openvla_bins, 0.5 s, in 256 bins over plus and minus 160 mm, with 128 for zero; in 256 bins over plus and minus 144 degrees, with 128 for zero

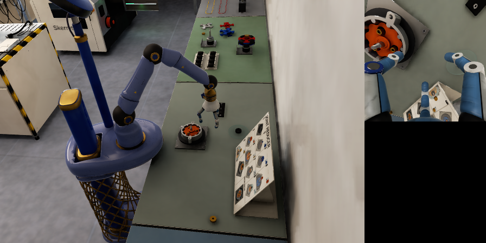R 163 -6 1741, 9 77 64, 99 -1 -12, 93, tips 0 -58 147, 46 27 147, -46 26 147. Base. Camera 1249, -9 -76 -65

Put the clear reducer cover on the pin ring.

220 128 139 127 123 123 127 128 136 128 125 125 127 131 126 127 128 128 128
